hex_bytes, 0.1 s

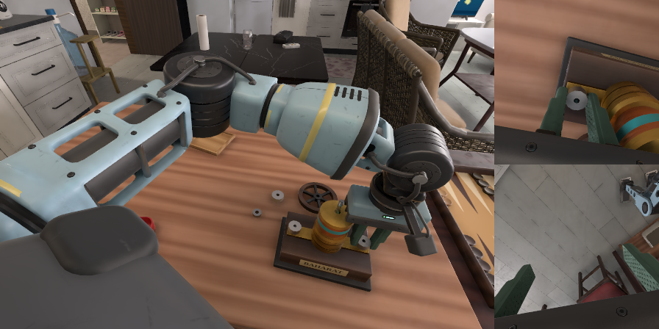R 335 237 -504, 0 100 0, -77 0 64, 110. L 225 412 240, 0 100 0, -97 0 24, 24. Base. Head 40 42. Camera 1289, 0 67 74, 100 0 0

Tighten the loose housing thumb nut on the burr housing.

8008008008008008000008007FF8007F4801A92FF2800800800800800
